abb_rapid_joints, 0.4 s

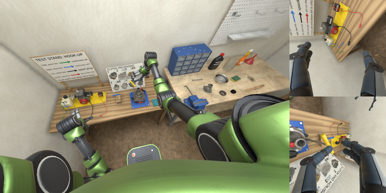R joints -3 42 64 15 -106 -92, 676 -45 1196, -14 80 -58, -10 57 82, 25, tips 0 -22 145, 12 21 147, -12 21 146. L joints 26 -15 134 0 -109 0, 426 385 1147, 69 33 -65, -58 -28 -76, 126, tips 0 75 145, 12 -74 147, -12 -74 147. Torso joints 842. Base. Head -12 58. Camera 102 -14 1833, 52 -11 -85, -21 -98 0
T_ROB_R: MoveAbsJ [-3.4,41.7,63.8,15.1,-106.4,-92.1], vmax, fine, tool0;
T_ROB_R: g_MoveTo 25.4;
T_ROB_R: Set_thumb [0.0,-21.8,145.4];
T_ROB_R: Set_index [11.5,20.8,146.9];
T_ROB_R: Set_middle [-11.5,20.6,146.3];
T_ROB_L: MoveAbsJ [25.6,-15.3,134.4,0.1,-109.3,0.0], vmax, fine, tool0;
T_ROB_L: g_MoveTo 126.1;
T_ROB_L: Set_thumb [0.0,75.2,145.4];
T_ROB_L: Set_index [11.5,-74.1,146.5];
T_ROB_L: Set_middle [-11.5,-74.1,146.5];
Set_torso [842.4];
Set_base [0.0,0.0,0.0];
Set_head [-11.9,58.1];

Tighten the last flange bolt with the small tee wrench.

T_ROB_R: MoveAbsJ [-4.1,50.7,42.0,13.3,-97.3,-110.6], vmax, fine, tool0;
T_ROB_R: g_MoveTo 25.5;
T_ROB_R: Set_thumb [0.0,-21.2,145.3];
T_ROB_R: Set_index [11.5,21.4,146.9];
T_ROB_R: Set_middle [-11.5,21.1,146.3];
T_ROB_L: MoveAbsJ [25.7,-15.4,134.6,0.1,-109.3,0.0], vmax, fine, tool0;
Set_base [-0.1,0.1,0.0];
